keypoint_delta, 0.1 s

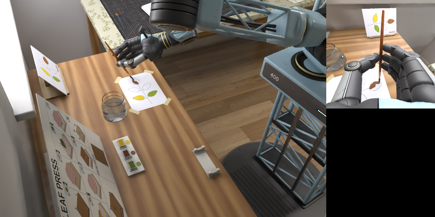R -158 808 1067, -90 42 -10, -11 0 99, 4, tips 0 -14 176, 30 13 178, 0 13 178, -30 13 178. Camera 910, 1 71 70, 100 -1 0

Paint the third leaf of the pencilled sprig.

R501500507499500505500500496t500509497i500495498m500494497r500496499
